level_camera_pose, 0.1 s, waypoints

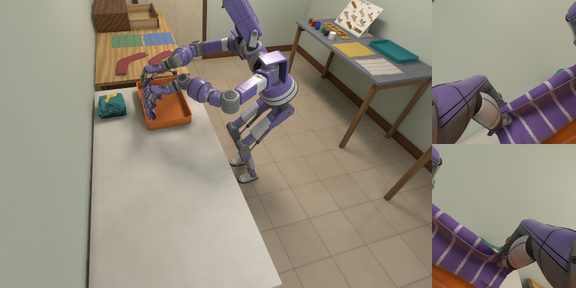R -380 862 1345, -50 85 -17, -81 -53 -26, 0, tips 15 40 126, 22 51 126, 5 50 126, -13 47 122. L -317 862 1154, -50 85 -17, 80 53 27, 0, tips 16 -36 124, 22 -50 125, 6 -49 125, -13 -47 122. Base. Camera 1034, 4 71 70, 100 -5 0
R405715586450585483419447474000t500500500i500500500m500500500r500500500 L421715538450585483580553527000t500500500i500500500m500500500r500500500 B500500500

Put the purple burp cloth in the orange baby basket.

R403717587450585483419447474001t505538481i496477489m500490495r500501500 L419717539449584483580554527000t504465483i497522488m499510494r500499500
